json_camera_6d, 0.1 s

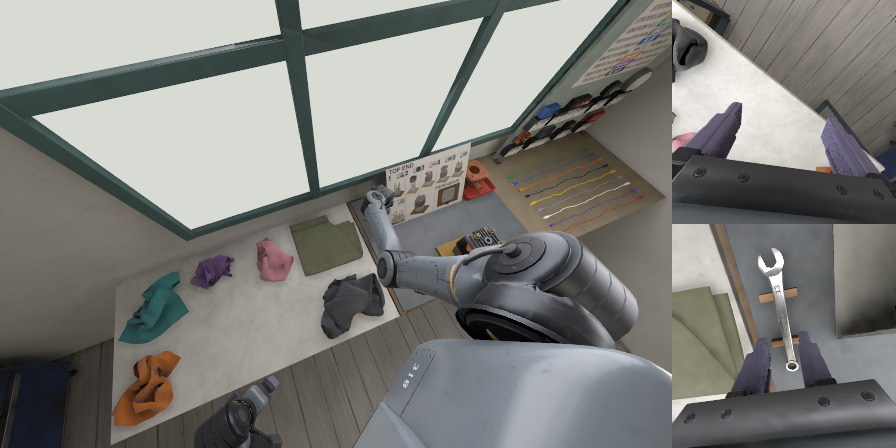R 177 -15 1040, 0 44 90, 93 -32 16, 34. L -198 457 580, 0 44 90, -64 69 -34, 94. Base. Head -50 64. Camera 1010, 0 -44 -90
{"right": {"position": [0.177, -0.015, 1.040], "rotation": [-0.359, -0.839, 0.409, 0.933, -0.322, 0.158], "gripper": 0.034}, "left": {"position": [-0.198, 0.457, 0.580], "rotation": [0.766, 0.578, -0.281, -0.642, 0.689, -0.335], "gripper": 0.094}, "base": [0.000, 0.000, 0.000], "head": [-0.873, 1.118]}

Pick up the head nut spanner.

{"right": {"position": [0.178, -0.005, 1.060], "rotation": [-0.358, -0.840, 0.407, 0.934, -0.322, 0.158], "gripper": 0.034}, "left": {"position": [-0.198, 0.457, 0.580], "rotation": [0.766, 0.578, -0.281, -0.642, 0.689, -0.335], "gripper": 0.094}, "base": [0.000, 0.000, 0.000], "head": [-0.873, 1.118]}
